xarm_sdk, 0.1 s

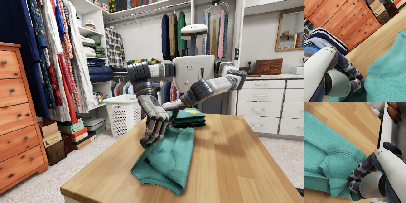R 771 -299 70, 16 -30 -94, 58 80 -15, 0, tips 15 39 125, 22 52 126, 4 50 126, -13 47 121, -28 49 109. L 553 -242 35, -4 -28 -96, 30 91 -28, 0, tips 15 -40 125, 21 -53 126, 5 -48 126, -13 -47 122, -27 -49 109. Base. Camera 1159 -267 282, -97 -6 -22, -5 100 -5
right.set_servo_cartesian([771.3, -299.0, 70.3, -170.8, 17.4, 146.8])
right.set_gripper_position(0)
right.move_thumb(15.4, 39.4, 125.1)
right.move_index(21.7, 51.7, 126.0)
right.move_middle(4.2, 49.6, 126.4)
right.move_ring(-12.7, 46.8, 121.4)
right.move_little(-27.8, 48.7, 109.4)
left.set_servo_cartesian([552.6, -241.9, 35.1, -163.9, 2.5, 162.4])
left.set_gripper_position(0)
left.move_thumb(15.4, -40.2, 124.7)
left.move_index(21.5, -52.5, 126.2)
left.move_middle(4.6, -48.2, 125.9)
left.move_ring(-12.5, -47.4, 121.9)
left.move_little(-27.2, -48.5, 109.5)
base.move(0.0, 0.0, 0.0)

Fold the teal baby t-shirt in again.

right.set_servo_cartesian([774.8, -288.3, 63.6, -169.9, 18.8, 148.3])
right.set_gripper_position(3)
right.move_thumb(22.0, 86.0, 95.7)
right.move_index(18.2, 25.7, 112.3)
right.move_middle(5.4, 34.8, 117.8)
right.move_ring(-12.7, 46.7, 121.4)
right.move_little(-27.8, 49.0, 109.3)
left.set_servo_cartesian([553.9, -239.1, 33.0, -162.3, 2.3, 162.0])
left.move_thumb(21.4, -85.1, 96.4)
left.move_index(17.8, -25.2, 112.0)
left.move_middle(5.1, -33.6, 117.4)
left.move_ring(-12.5, -47.6, 121.8)
left.move_little(-27.1, -49.4, 109.5)
base.move(-0.1, 0.0, 0.0)
